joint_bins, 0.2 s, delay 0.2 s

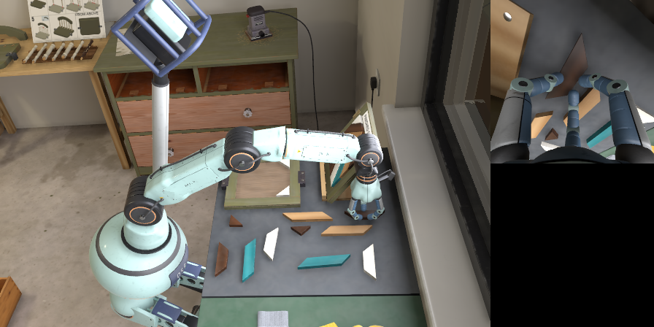R joints -17 41 48 -4 78 93, 631 184 24, 0 0 -100, 26 -97 0, 25, tips 0 -24 146, 15 11 144, -15 11 144. Torso joints 22. Base. Camera 767 -947 1226, -31 69 -65, 94 32 -11

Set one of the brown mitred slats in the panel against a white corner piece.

129 125 127 128 132 124 17 128 128 128 128 128 128 128 128 128 128 128 128 128
